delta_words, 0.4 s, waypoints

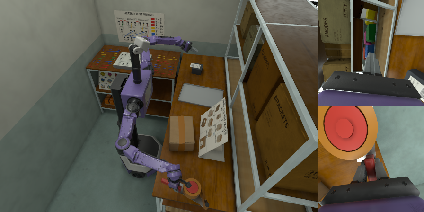R 98 1167 423, 15 99 -7, -40 0 -92, 26. L 356 915 1618, 87 29 -41, -24 96 15, 0. Base. Camera 1276, -1 72 69, 100 1 0

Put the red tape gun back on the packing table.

R left 2 up 2 near 1 cw 1 tipright 1 close 10 L right 0 tipaway 0 B500500581
